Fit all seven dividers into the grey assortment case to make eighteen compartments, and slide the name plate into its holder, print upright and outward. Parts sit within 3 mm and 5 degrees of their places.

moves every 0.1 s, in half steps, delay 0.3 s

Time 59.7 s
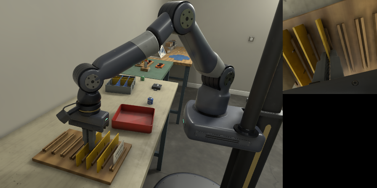C522 R464600369500600499404500529003e525496409

R503440506
R505418526498498500500
R506414554498496500500
R508436588502488498500
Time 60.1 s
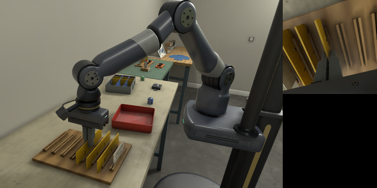C522 R464593370500600499404500529002e527493411

R512464612503476495500
R512484624503464493500
R513492626503456493500
R513498626503454491500
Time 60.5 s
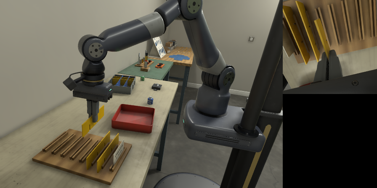C522 R465580390502600499401502515002e533483422

R513498626501454492500
R511498628499454492500
R511498628497456494500
R512498624495456497500
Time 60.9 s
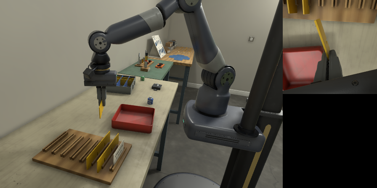C522 R467579417507600501402507481002e534478434

R513500626495456497500
R511500626495456497500
R511498626496458499500
R510498624494458501500
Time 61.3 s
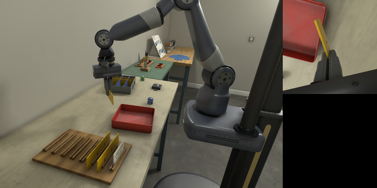C522 R469579444510599499413508451002e536476446

R510498622494458501500
R508498625494456503500
R508498625497456505500
R510500624497456507500
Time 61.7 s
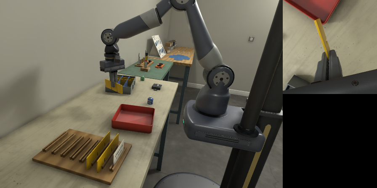C522 R470579472510599497433505426002e536476458

R508500625499456506500
R509498626499454506500
R508498623501454508500
R508502625503458508500
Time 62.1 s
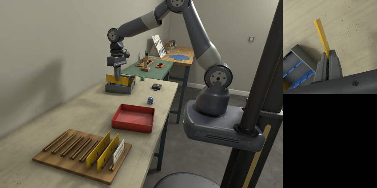C522 R471579499506600497461500408002e536478470

R508508623503464508500
R508518612503478506500
R508528598505490503500
R506534564502498502500
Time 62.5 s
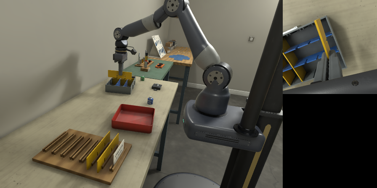C522 R472580522501600499487499401002e536483482

R504534532500502500500
R502520510
hold
hold
